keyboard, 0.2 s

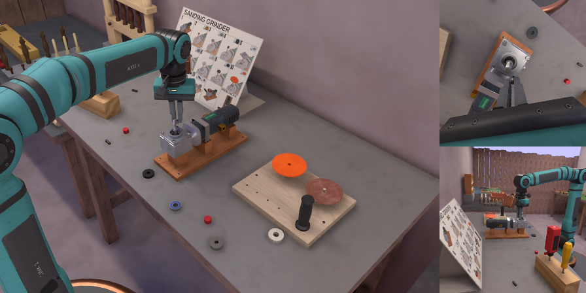R -123 658 949, 0 100 0, -100 0 4, 8. Base. Camera 810, 0 63 78, 100 0 0

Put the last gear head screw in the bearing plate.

> x8
